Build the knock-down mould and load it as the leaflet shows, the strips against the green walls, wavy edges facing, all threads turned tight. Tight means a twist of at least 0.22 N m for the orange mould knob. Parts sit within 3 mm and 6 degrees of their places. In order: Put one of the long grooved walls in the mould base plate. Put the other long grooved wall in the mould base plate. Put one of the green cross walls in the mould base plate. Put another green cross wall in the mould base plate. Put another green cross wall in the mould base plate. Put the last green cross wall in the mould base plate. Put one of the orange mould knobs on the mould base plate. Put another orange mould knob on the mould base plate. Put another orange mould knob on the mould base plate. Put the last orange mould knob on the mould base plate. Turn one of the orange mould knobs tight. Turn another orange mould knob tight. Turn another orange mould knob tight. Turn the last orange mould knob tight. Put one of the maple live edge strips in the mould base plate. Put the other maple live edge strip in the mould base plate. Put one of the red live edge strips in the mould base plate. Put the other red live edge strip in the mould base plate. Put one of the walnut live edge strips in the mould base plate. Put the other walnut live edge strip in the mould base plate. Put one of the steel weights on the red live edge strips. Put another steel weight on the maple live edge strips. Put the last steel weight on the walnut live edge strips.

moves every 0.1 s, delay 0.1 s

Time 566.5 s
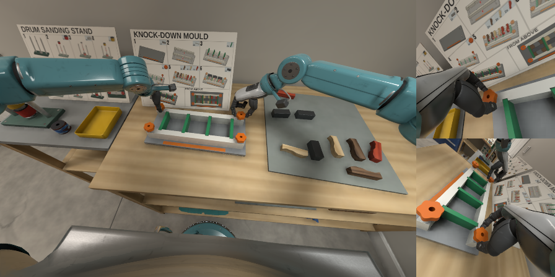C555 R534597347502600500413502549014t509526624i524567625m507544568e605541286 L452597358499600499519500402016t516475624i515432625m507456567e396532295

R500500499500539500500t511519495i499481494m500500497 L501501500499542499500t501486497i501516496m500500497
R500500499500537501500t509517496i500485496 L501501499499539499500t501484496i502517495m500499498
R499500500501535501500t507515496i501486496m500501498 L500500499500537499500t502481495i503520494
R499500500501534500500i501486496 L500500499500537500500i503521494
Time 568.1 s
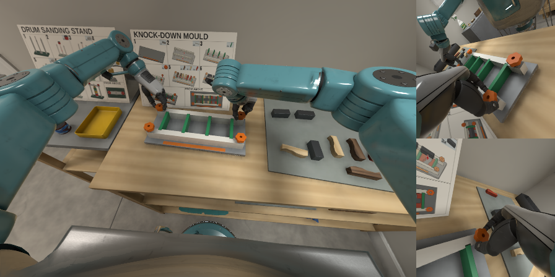C555 R535597346501600501586499551017t514524624i515568625m507545563e576541299 L452597358501600500411501545017t520476624i516432625m507455563e417545305

Rt505518495i502484495 Lt496476492
Rt505518496 Li504523492
R499500501500499500500t503511498i501490498 L500500501501499501500t497486496i503514496
R499499502500497501500t501502500i501498500e501494500 L501500502501496501500t499498500i500503500
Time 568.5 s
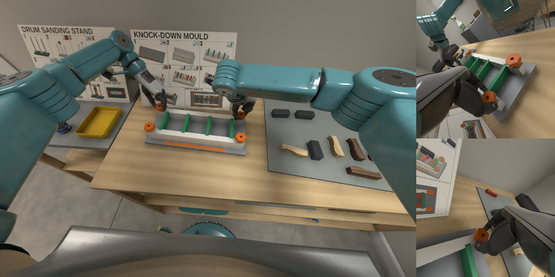C555 R535597346501600501586499551017t515524624i515568625m507545563e576541299 L452597358500600499411501546017t519475624i515432625m507455563e418545306

R498499502499490501500t500499500i501501500e506487499 L500500502501488501500t500501500i500499500
R499500502499477500500t500499500i501501500 L500500503501471501500t500501500i500499500
R499500501499465500500t500498500i500501500e528488493 L499500502501456500500t500501500i500498500
R500500500499459500500t500498500i500502500 L499500500501448500500t500502500i500498500e447498469
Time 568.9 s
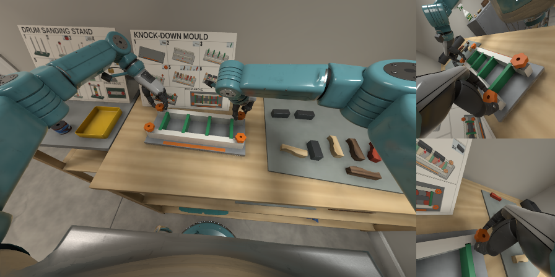C555 R534597347500600500576500564021t514522625i515571626m507545563e580538298 L452598359499600500404499527021t519478624i515430625m507455563e410546302

R501499499500458500500t500497500i500503500e536498487 L499500499501447500500t500502500i500497500
R501500499500461500500t500498500m500499502 L499500499501451499500
R500500500500465500500m500499506 L499500500501455499500t498501500m500501505
R500500500500467501500t501500500m500498507 L499500500501458499500t497500500m500501506
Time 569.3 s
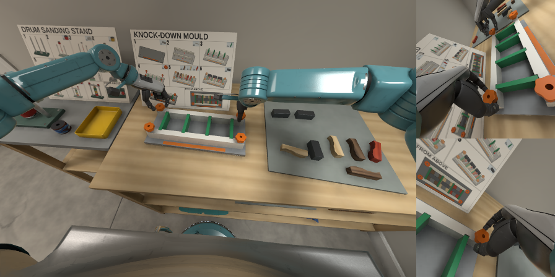C555 R534597347500600500528500596024t514519625i515573626m507544563e593536293 L452597359498600500411498455024t519480624i515427625m507455563e392543291

R500500500500468501500m500499507 L501500499501460499500t497500500m500500506
R501500500500468500500m499500505e519496489 L501500499500460499500m500500506e498510496
R500501500500464500500m499501504 L500500500500454499500m500500505e506523502
R500500501499460500500 L499500501501449499500
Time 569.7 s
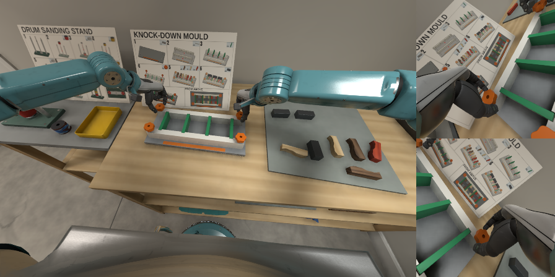C555 R534597346501600500480500598024t515519625i515574626m507543572e603535288 L452597359499600500451499413024t516480624i515427625m507456570e388542288

R501499501500471501500 L500498502502462500500
hold
hold
R499500500500500500500 L499501500500500500500m499500501
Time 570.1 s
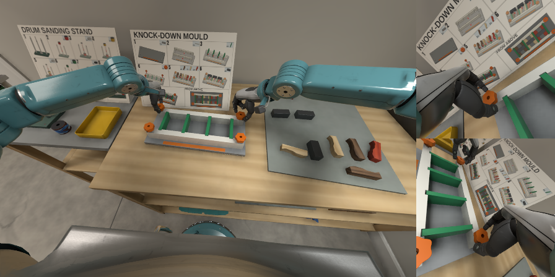C555 R534597347500600500444500583024t515519625i515574626m506543574e606534285 L452597359500600501500501400024t516480624i515427625m507456573e392548291

hold
Rt500502500i500498500 L500500500t499498500i500502500
Rt500506500i500494500 L500500499499500500500t499495500i500505500
R500501499
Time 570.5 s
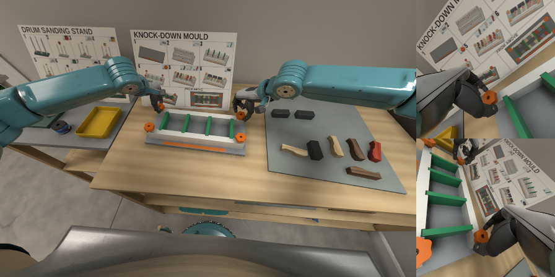C555 R534597347500600500444500583023t515520625i515573626m506543574e606534286 L452597359500600501500501400023t515479624i515427625m506456574e392548291

R501501499500501500500t500502499i500497499 L500500499499501499500t500495500i500505500
R500501500500502500500t501513497i501488497m500500499 L500500500499502500500t501489497i501511497m500500499
R500501500499513499500t502524493i503477492m500500497 L500501500499514500500t503475492i504525491m500500497
R500500499499526500500t503536487i505467486 L500501500500529500500t504466487i506534486
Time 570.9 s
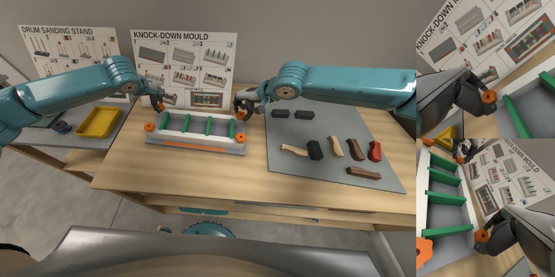C555 R534598346500600500447500585018t515523624i515568625m506543573e607534285 L452598359500600499497499400018t515476624i515431625m506456574e392548291

R500500500500534500500t505537485i506465484m500500497 L500500499500538499500i505532487m500500497
R500500500501537500500t506538485i506464484m500500497e484500511 L501500499500542499500t499466487i506533486m500500497
R500500500500539500500t507535486i505466485m500500497 L502500500500543499500t495469488i506532487m500500497
R501500500500539499500t507533488i505469487m500500497 L502500499500543499500t492472490i505530489m500500497
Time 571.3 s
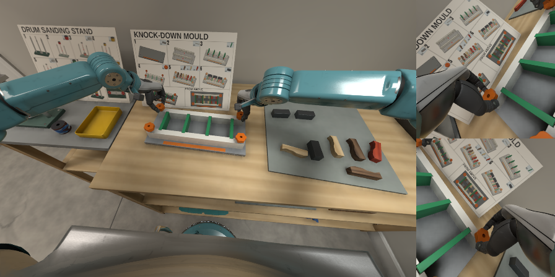C555 R534597346500600500493500600016t513525624i515568625m506544569e602535288 L452597359500600499445499416015t524473624i515431625m506456569e388547287

R501500500500539499500t506529490i504472490m500500497 L502500499500544500500t490475491i505528490m500500497
R501500500500539500500t507525492i503476492m500500497e469502514 L499500500500544500500t489478493i504524492m500500497
R500500500500539500500t507521494i503480494m500500497 L498500501500543500500t488482494i504521493m500500497
R500500500500537499500t507517496i503483496 L497499503501542500500t486486495i503517495m500500497
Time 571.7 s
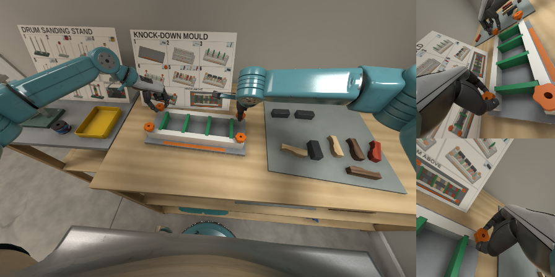C555 R534597347499600500548500588016t511525624i516568625m506544565e590536295 L453598358500600498407500464011t524471623i515434625m506456566e392548291

R500500500500526499500t509515497i501485496m500501498 L497499505501529500500t485491497i503513497m500499498
L497499506501513500500t492493498i501509498
R499500500499503500500t511516496 Lt493495499i501507498
Rt512518496i500483495 Lt492494499i501509498
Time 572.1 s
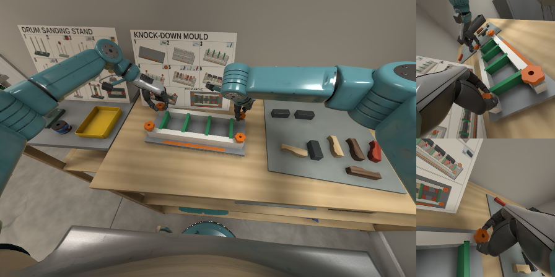C555 R534597346500600501571499570017t510524624i517568625m506545563e582538298 L453598358501600499400501497008t525468623i516436624m506455563e400550296

Rt512520495i500481494 Lt491495499i500507498
Rt511518496i501483495 Lt493497500i500507499
R500501500500499500500t505508499i501493499 L495499508501497501500t493499500i500504499m500500501
R500501499500496500500t499500500i501500500 L494498512502494502500t492506501i500497500m500500502
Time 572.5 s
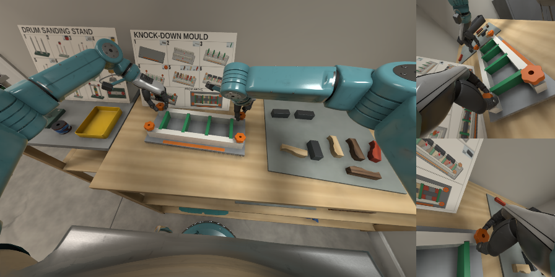C555 R534597346500600500571500570017t510525624i517568625m506545563e582538298 L453598358501600499400501497008t526468623i515436625m506455563e400550297

R499501500499489500500t499499500i500501500 L494498513502491502500t491511501i500492500m500501506
R499501501499481500500t500498500i500501500e516494495 L495499509501488501500t491510501i500494500m500501509
R500500500500475501500t500497500i500501500 L498500502500485501500t491506500i499497500m500501508
R501499499500472501500t500497500i500503500 L499500499500482501500t496502500m500500505
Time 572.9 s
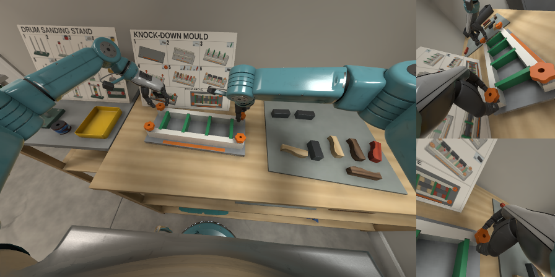C555 R534598346500600500555500583020t510522624i517570626m506545563e585537296 L451597361500600501401500483023t517479625i516426625m506457571e399549296

R500499500500479500500 L500500500500487500500t499500500e490496493
hold
Rt502499500i499500500m500499504
Rt504499500m500500506 Li500501500
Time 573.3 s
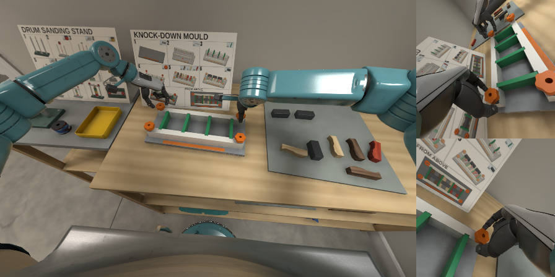C555 R534597346500600500534500594024t509520624i517573626m506545563e592536294 L451597361499600501405500469025t515480625i515425625m506457574e395548293

Rt505503501i498499500m500499511 L500500499t500497500i500502500
Rt504505501i499495500m500500508 L501501498t500494500i500506500
R501500500500501501500t502505500i499494500 L503502496499501500500
Ri500496499 L503501496499502499500t500496500i500506500
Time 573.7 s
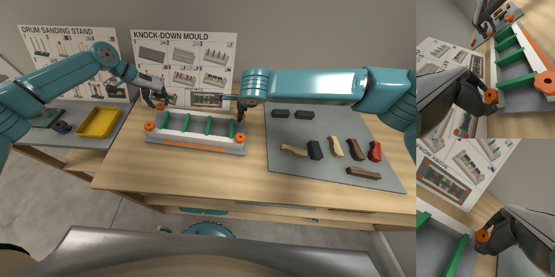C555 R534597346500600500535500594020t514522625i515571626m506543574e592536294 L452597361499600501405500469019t515476625i515428626m506457574e395548293

R501500499501502500500t501513497i501488497m500500498 Lt500494499i501507499
R500500499500509500500t502523493i503479493m500500497 L500500499500509500500t502485496i502514496m500500497
R500500500500518500500t503529490i504473490m500500497e486500506 L500500499500518500500t503488497i502510497
R500500500500524500500m500500497 L501500500500524500500t502490497m500500497
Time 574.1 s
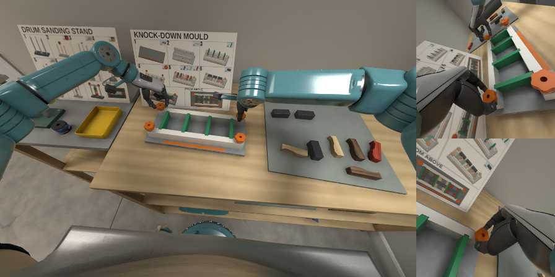C555 R534598346499600500543500590016t514525624i516569625m506544572e592537294 L452597360500600500402500478017t515475624i515430625m506457572e396549294

R500500500500526500500t505529490i504472490m500500497 L501500499500527500500t500488497i502512497m500500497
R501500500500527500500m500500497 L501500499500527500500t499482495i503518495m500500497
R501500499500526500500t510528491i501473490m500500497 L501499499500527500500t499475492i504525492m500500497
R500500499499518500500t512527492i498475491m500500497e485501504 L501499499500519500500t498471489i505529489m500500497
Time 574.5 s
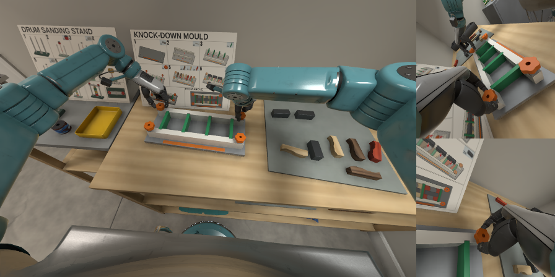C555 R534598346499600501573500568014t508526623i521567625m506544568e583538297 L452598360500600500401500515016t519474624i515430625m506457568e405549300

R500500499499508500500t514525493i498477492m500500497 Lt497468488i505532488m500500497
Rt516522494i501480494m500500497 L501499500500502501500t495470488i505530488m500500497
Rt516518496i500484496 Lt495471489i505529489
Rt513513497i500488497m500501498 Lt497476492i496522492m500499498
